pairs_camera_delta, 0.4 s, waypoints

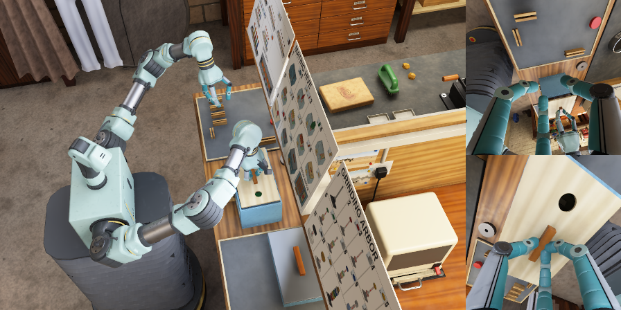R 69 68 1654, 10 57 82, -98 21 -2, 7, tips 0 -16 145, 5 8 142, -5 8 142. L -55 -204 1780, 26 80 55, 85 -46 26, 34, tips 0 40 146, 15 -9 146, -15 -9 147. Base. Camera 1527, -7 -60 -80

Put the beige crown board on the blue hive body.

R: position x=+0 y=+5 z=+4 rotation rx=+0.1 ry=+0.0 rz=+0.0 grip=+4 thumb thumb_x=+0 thumb_y=+24 thumb_z=-14 index index_x=-20 index_y=-16 index_z=-17 middle middle_x=+19 middle_y=-16 middle_z=-16 | L: position x=+0 y=+0 z=+0 rotation rx=+0.1 ry=+0.0 rz=+0.0 grip=-1 thumb thumb_x=+0 thumb_y=+1 thumb_z=+0 index index_x=+0 index_y=+0 index_z=+0 middle middle_x=+0 middle_y=+0 middle_z=+0 | base forward=+0 left=+0 turn_left=+0.0
